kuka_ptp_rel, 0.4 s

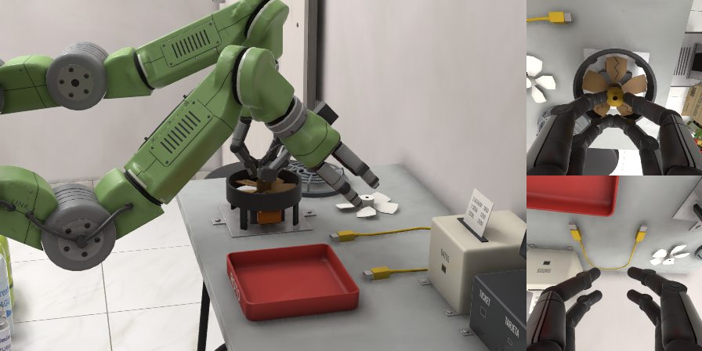R joints -4 14 32 88 36 -110 -55, 685 -151 121, 69 6 -73, -8 100 0, 36, tips 18 -26 147, 18 26 146, -18 26 146, -18 -26 147. L joints -16 25 61 29 116 152 131, 596 47 90, 0 0 -100, -100 3 0, 19, tips 18 18 146, 18 -17 146, -18 -6 146, -18 4 146. Torso joints 649. Base. Camera 211 -1291 609, 26 90 -36, 96 -28 0

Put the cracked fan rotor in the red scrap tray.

R: PTP_REL {A1 0.01, A2 -0.02, A3 -0.02, A4 -0.01, A5 -0.02, A6 0.06, A7 -0.04}
R: GRIP(36.6)
L: PTP_REL {A1 -0.13, A2 -0.73, A3 0.30, A4 0.87, A5 -1.12, A6 1.20, A7 8.67}
L: GRIP(4.2)
